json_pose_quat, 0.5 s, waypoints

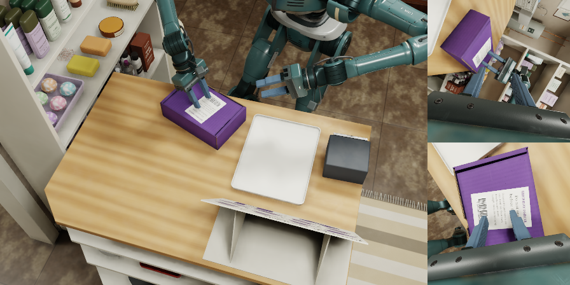R 549 5 909, 0 41 -91, 100 2 1, 42. L 466 179 1004, 60 -74 -30, 31 -14 94, 50. Base. Camera 1246 690 2051, -42 -39 -82, -63 77 -4
{"right": {"position": [0.549, 0.005, 0.909], "rotation": [0.147, -0.685, -0.698, -0.149], "gripper": 0.042}, "left": {"position": [0.466, 0.179, 1.004], "rotation": [0.570, 0.738, 0.327, 0.152], "gripper": 0.050}, "base": [0.000, 0.000, 0.000]}

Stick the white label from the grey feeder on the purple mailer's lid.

{"right": {"position": [0.533, 0.004, 0.906], "rotation": [0.148, -0.685, -0.698, -0.148]}, "left": {"position": [0.466, 0.178, 1.004], "rotation": [0.569, 0.738, 0.328, 0.153]}}
